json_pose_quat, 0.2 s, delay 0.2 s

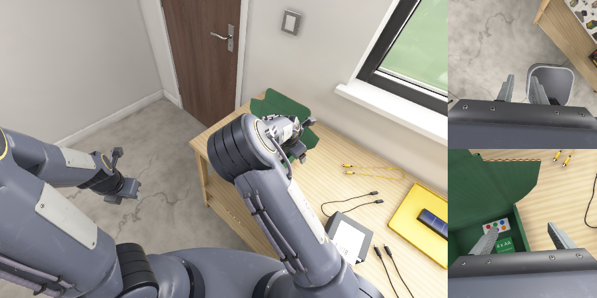R 551 -206 134, 30 -37 -88, -79 -62 0, 93. L 299 335 151, 17 0 -99, 0 -100 0, 30. Base. Head 6 52. Camera 47 9 767, 61 6 -79, 11 -99 0
{"right": {"position": [0.551, -0.206, 0.134], "rotation": [0.106, 0.871, -0.424, 0.222], "gripper": 0.093}, "left": {"position": [0.299, 0.335, 0.151], "rotation": [0.001, 0.996, -0.002, 0.086], "gripper": 0.030}, "base": [0.000, 0.000, 0.000], "head": [0.106, 0.910]}

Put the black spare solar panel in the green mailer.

{"right": {"position": [0.452, -0.287, 0.134], "rotation": [0.134, 0.795, -0.560, 0.190]}, "left": {"rotation": [0.001, 0.996, -0.002, 0.087]}, "head": [0.104, 0.910]}
